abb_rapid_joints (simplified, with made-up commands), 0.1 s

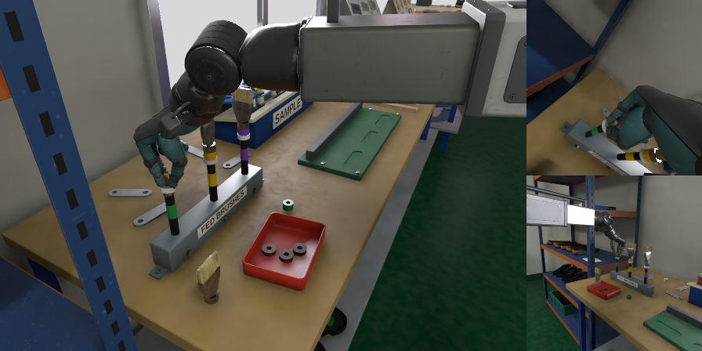R joints -16 86 141 -15 -51 20, 758 175 163, 1 -4 -100, 100 0 1, 3, tips 13 39 121, 21 56 121, 4 58 124, -9 32 79, -18 32 71. Torso joints 702. Camera 382 533 480, 42 -74 -53, -87 -49 0
MoveAbsJ [-15.7,86.3,140.7,-14.7,-51.4,20.5], v10, fine, tool0;
g_MoveTo 3.1;
Set_thumb [13.5,39.2,121.2];
Set_index [21.4,56.1,121.4];
Set_middle [4.2,58.4,124.2];
Set_ring [-9.0,31.6,78.9];
Set_little [-18.2,31.9,70.5];
Set_torso [702.3];

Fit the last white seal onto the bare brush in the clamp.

MoveAbsJ [-15.6,86.0,140.5,-14.7,-51.2,20.5], v20, fine, tool0;
g_MoveTo 0.3;
Set_thumb [13.5,41.2,122.2];
Set_index [20.4,57.1,121.4];
Set_middle [4.2,54.4,121.2];
Set_ring [-8.9,31.2,77.8];
Set_little [-17.9,32.1,71.0];
